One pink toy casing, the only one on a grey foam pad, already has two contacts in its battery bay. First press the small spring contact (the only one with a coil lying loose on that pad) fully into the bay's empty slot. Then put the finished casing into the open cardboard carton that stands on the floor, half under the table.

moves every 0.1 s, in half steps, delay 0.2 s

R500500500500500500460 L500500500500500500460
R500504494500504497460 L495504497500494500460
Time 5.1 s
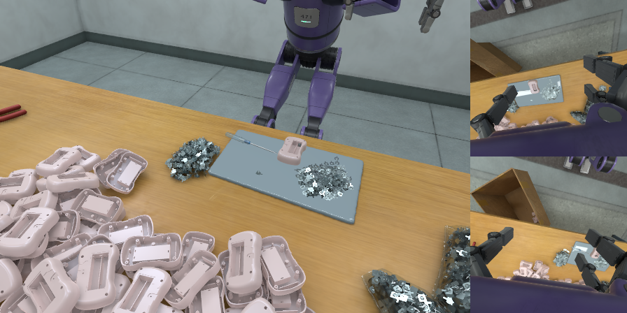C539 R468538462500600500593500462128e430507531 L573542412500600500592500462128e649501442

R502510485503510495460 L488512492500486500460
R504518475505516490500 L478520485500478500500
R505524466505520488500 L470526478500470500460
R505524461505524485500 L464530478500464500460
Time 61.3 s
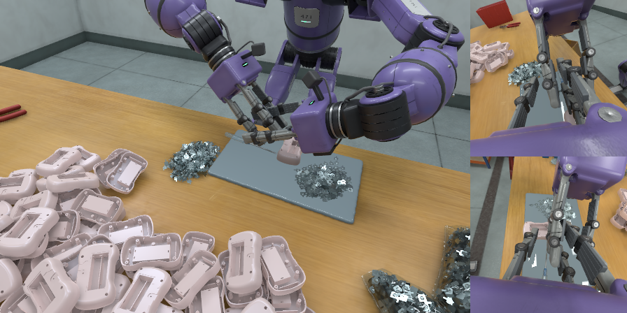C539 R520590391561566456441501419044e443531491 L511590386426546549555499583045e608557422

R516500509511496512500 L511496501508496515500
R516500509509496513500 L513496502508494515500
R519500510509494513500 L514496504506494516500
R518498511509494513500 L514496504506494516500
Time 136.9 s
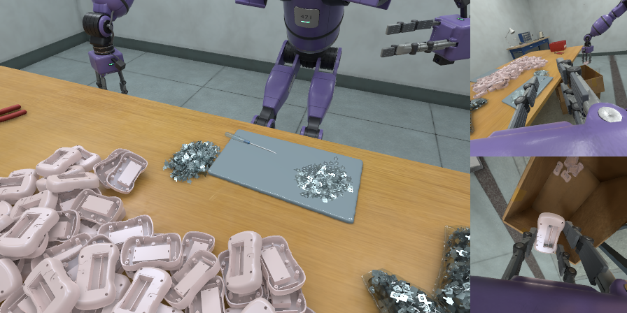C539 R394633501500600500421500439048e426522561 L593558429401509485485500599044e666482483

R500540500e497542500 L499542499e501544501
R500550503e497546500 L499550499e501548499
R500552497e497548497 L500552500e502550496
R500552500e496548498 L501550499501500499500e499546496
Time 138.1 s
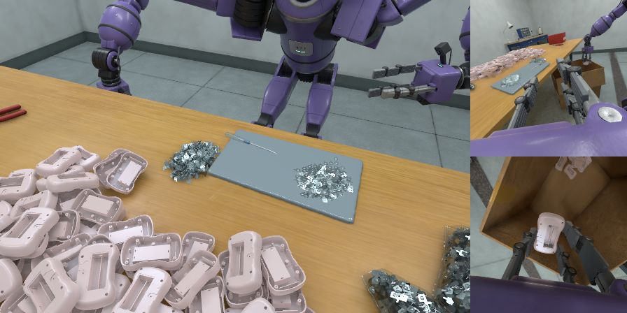C539 R393660501500600501421501439048e425549561 L593585428401509486485499599044e665509482

R500538500e500540503 L499546496e496544493
R500538500e500542503 L496550493503500500500e494544487
R500538500e501544504 L495550491504500499500e492544485
R500538500e500542503 L496550490e492542485
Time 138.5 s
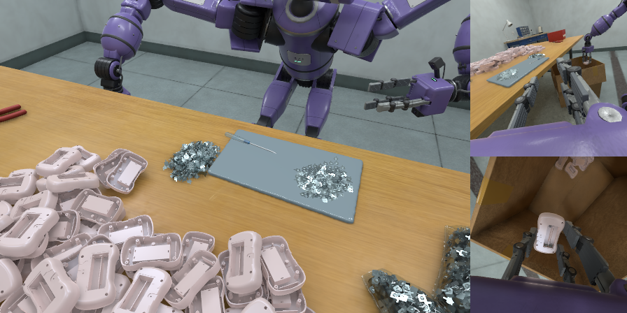C539 R393668501500600501421501439048e424558562 L593594428401509485485499599044e665518482

R500538500e500540503 L498548491501500499500e492540485
R501538499e500538500 L498544491e492538485
R500536497e500536500 L496540493503500500500e492534488
R499536501499500501500e500536503 L496536493e492532491
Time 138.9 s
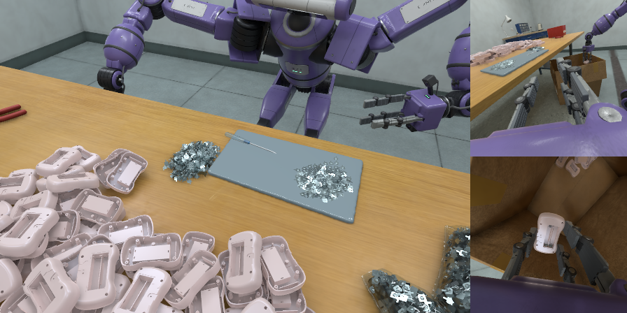C539 R394677500500600501421501439048e424567562 L592606425402510486485497599044e663527478

R499530501e503534506 L497528494501500499500e490526498
R500522500e500524503 L499516499e491516502
R500512500e500512500 L500508500e497508503
hold
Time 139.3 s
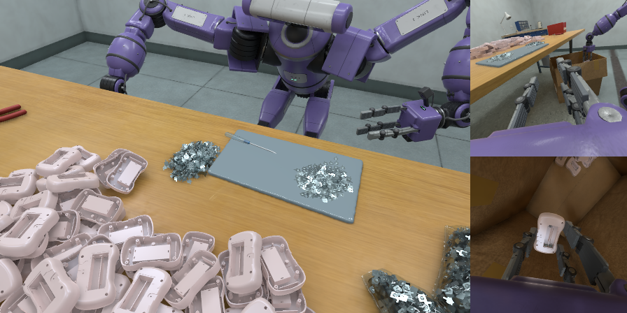C539 R393685500500600500421500439048e425575563 L591613424402511486485496599044e661534476

hold
hold
R500506500
R500526497
R497550494 L499500499
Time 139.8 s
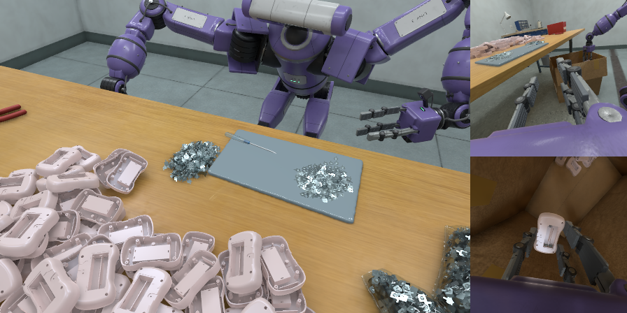C539 R393685501500600500421500439048e425576563 L592614424402511486485496599044e661535477

R494578490
R492596485
R492604485
R492604485
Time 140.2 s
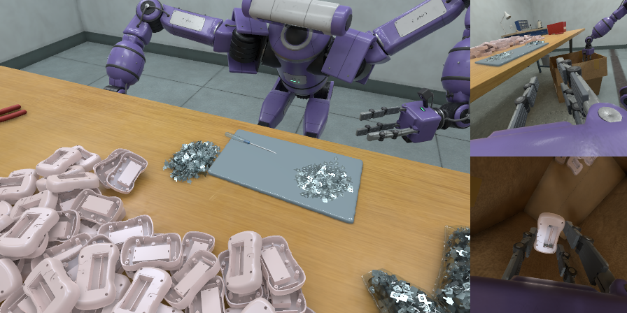C539 R393696499500600500421500439048e422578555 L591614424402511486485496599044e661535477

R494606487
R494606487
R492606488
R491606490
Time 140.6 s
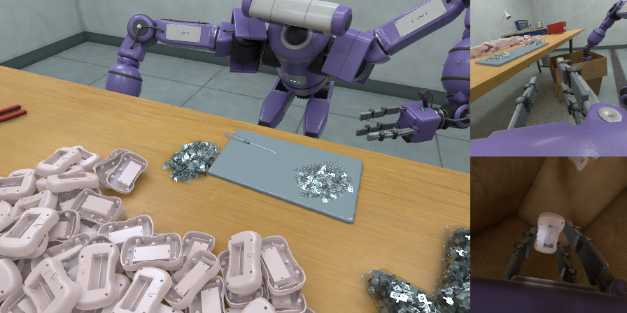C539 R391719496501600500421501439048e418588536 L591614424402511486485496599044e661535477

R492606491
R492602491
R493586493
R496564496
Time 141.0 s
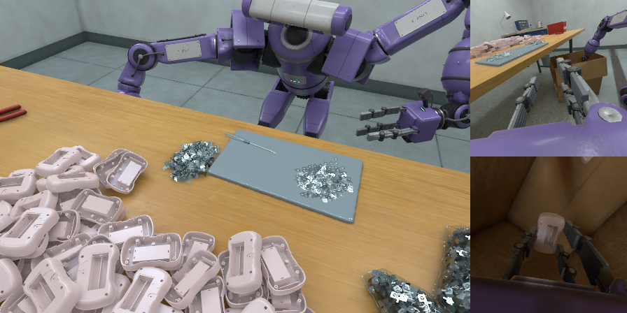C539 R390742493501600500421501439048e418607523 L591614424402511486485496599044e661535477

R497532497
R499510499
hold
R501500499
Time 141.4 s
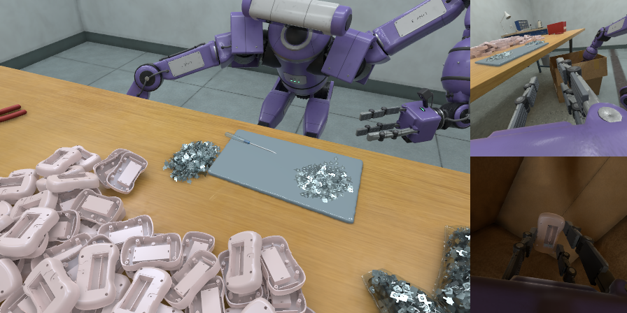C539 R389756492500600500421500439048e422622519 L591614424402511486485496599044e661535477

Re500498492
hold
Re502496482
Re503494476
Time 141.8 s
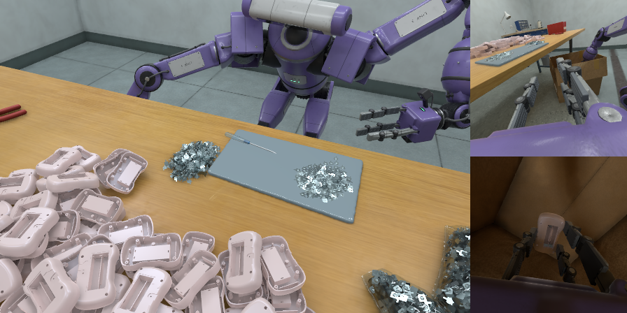C539 R389756492500600500421500439048e422621519 L591614424402511486485496599044e661535477

Re503496476
R499512501
R496532501
R497546505
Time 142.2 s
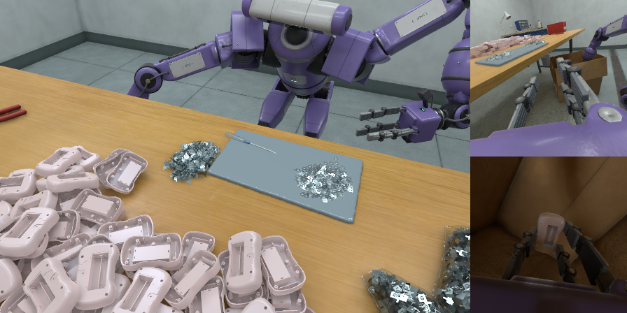C539 R389756492500600500421500439048e422620515 L591614424402511486485496599044e661535477

R498546504
R496538504
R497528503
R499518501
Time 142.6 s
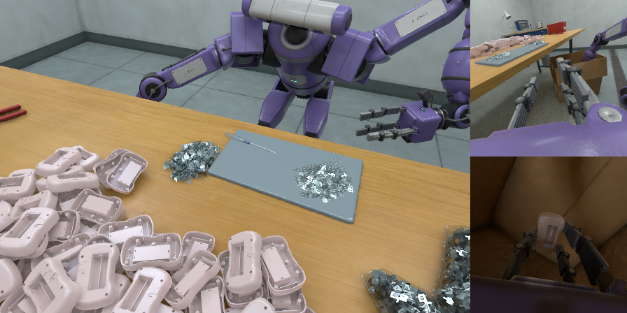C539 R388764493500600500421500439048e426631514 L591614424402511486485496599044e661535477

R500508500
hold
R500500500
hold
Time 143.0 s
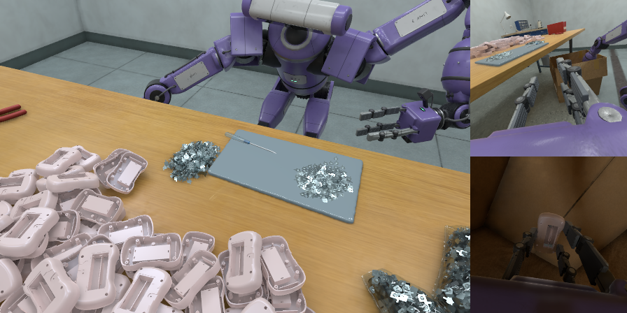C539 R388769493500600500421500439048e428636515 L591614424402511486485496599044e661535477

hold
hold
hold
hold
R499500501
hold
hold
hold
R500500500500500500518
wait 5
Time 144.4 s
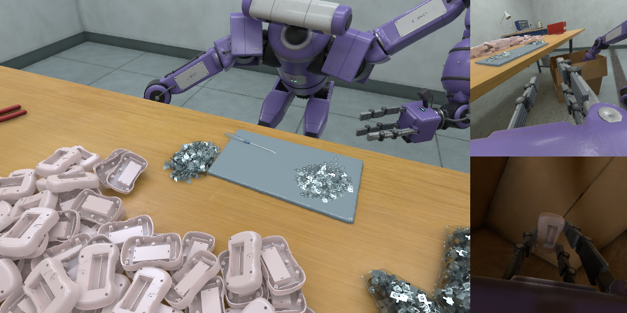C539 R387769493500600500421500439048e428636515 L591614424402511486485496599044e661535477

hold
hold
hold
hold
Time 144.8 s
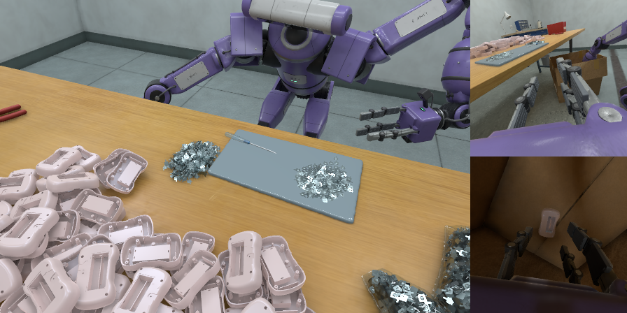C539 R387769493500600500421500439066e428636515 L591614424402511486485496599044e661535477

R501480499
R503460497
R502438496e471424494
R504426496e472410496
R506418500
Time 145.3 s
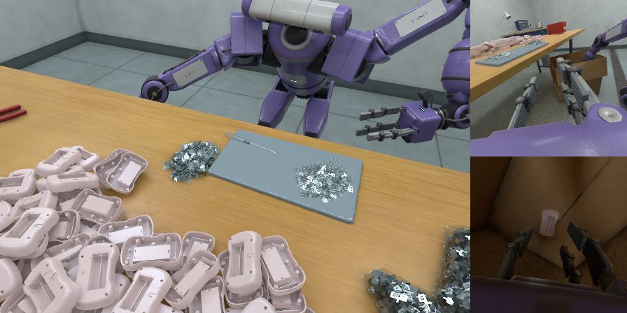C539 R388765493500600500421500439066e426631515 L591614424402511486485496599044e661535477

R505414506e476410521
R507408507e479408543
R507402507e482414558
R508400509e487424573
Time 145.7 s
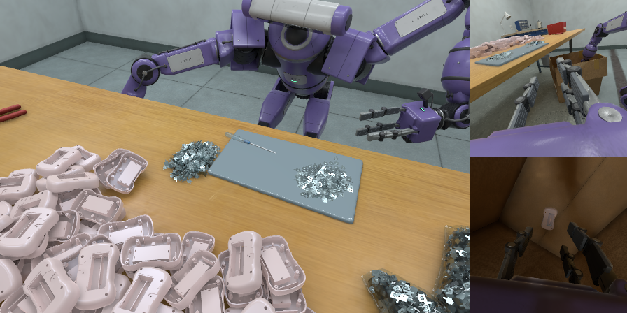C539 R389750493499600500421499439066e420610516 L591614424402511486485496599044e661535477

R505400509e494430578
R502400509e501436577
R502398509
R502398509
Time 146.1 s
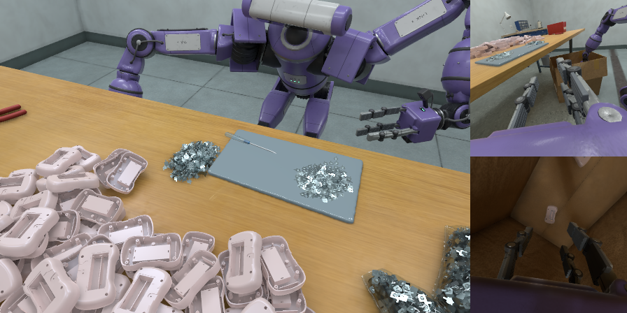C539 R391726495499600500421499439066e417593531 L591614424402511486485496599044e661535477

R504400507
R502400509
R502400509
R502400509
